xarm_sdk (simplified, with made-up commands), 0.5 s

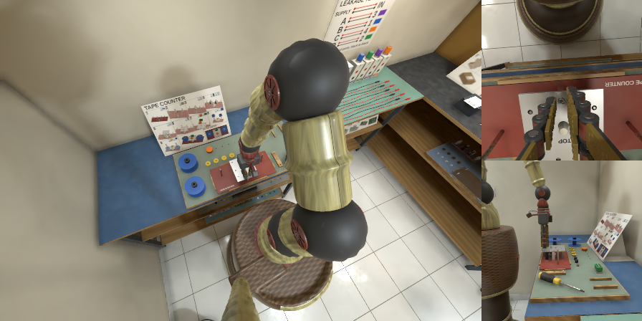R 358 -51 902, 0 0 -100, 13 99 0, 14. Camera 33 160 1728, 43 -23 -87, -47 -88 0
arm.set_servo_cartesian([357.9, -51.4, 901.9, -179.9, 0.2, 172.3])
arm.set_gripper_position(91)

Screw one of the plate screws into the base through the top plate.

arm.set_servo_cartesian([356.1, -47.4, 901.1, -180.0, 0.1, 240.2])
